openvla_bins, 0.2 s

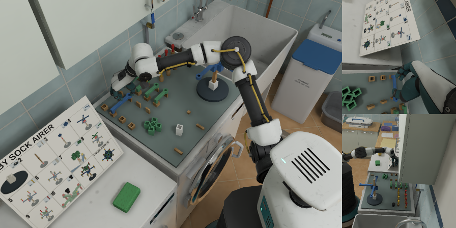R -183 -76 1156, 7 45 89, -96 26 -6, 30, tips 15 24 125, 24 69 125, 6 70 125, -10 40 66, -21 39 59. Base. Camera 1901, 0 -62 -79

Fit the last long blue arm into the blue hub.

119 127 141 123 142 154 81 128 128 128 128 128 128 128 128 128 128 128 128 128 128 128 128 128 128
